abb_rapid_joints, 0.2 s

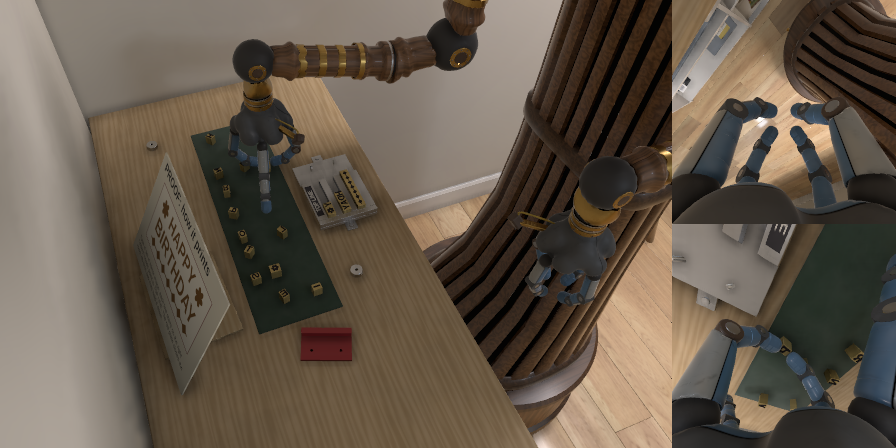R joints -9 3 18 98 -1 -101 11, 553 -314 843, 0 0 -100, 94 -35 0, 17, tips 0 -18 163, 146 0 158, 0 19 163, -146 0 158. L joints -5 -50 1 137 1 -87 94, 177 240 874, 0 0 -100, -1 -100 0, 34, tips 0 27 179, 27 0 179, 0 -27 178, -27 0 179. Torso joints 558. Base. Camera 826 638 1844, -27 -57 -78, -91 42 0
T_ROB_R: MoveAbsJ [-8.8,3.1,18.5,97.7,-1.1,-100.6,10.5], vmax, fine, tool0;
T_ROB_R: g_MoveTo 17.1;
T_ROB_R: Set_thumb [0.0,-18.1,163.2];
T_ROB_R: Set_index [146.0,0.3,157.5];
T_ROB_R: Set_middle [0.3,18.5,163.0];
T_ROB_R: Set_ring [-145.9,0.0,157.6];
T_ROB_L: MoveAbsJ [-5.0,-49.9,1.3,137.4,1.1,-87.4,93.6], vmax, fine, tool0;
T_ROB_L: g_MoveTo 33.9;
T_ROB_L: Set_thumb [0.0,26.9,178.8];
T_ROB_L: Set_index [26.5,0.0,178.6];
T_ROB_L: Set_middle [0.0,-26.6,178.5];
T_ROB_L: Set_ring [-27.1,0.1,179.3];
Set_torso [557.8];
Set_base [0.0,0.0,0.0];

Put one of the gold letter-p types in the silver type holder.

T_ROB_R: g_MoveTo 10.8;
T_ROB_R: Set_thumb [0.0,-14.1,163.2];
T_ROB_R: Set_index [145.2,0.3,158.0];
T_ROB_R: Set_middle [0.3,14.5,163.0];
T_ROB_R: Set_ring [-145.1,-0.1,158.0];
T_ROB_L: g_MoveTo 34.5;
T_ROB_L: Set_thumb [0.0,27.1,178.6];
T_ROB_L: Set_index [26.7,0.0,178.6];
T_ROB_L: Set_middle [0.0,-27.3,178.8];
T_ROB_L: Set_ring [-27.4,0.0,178.8];
Set_base [0.1,0.1,0.0];
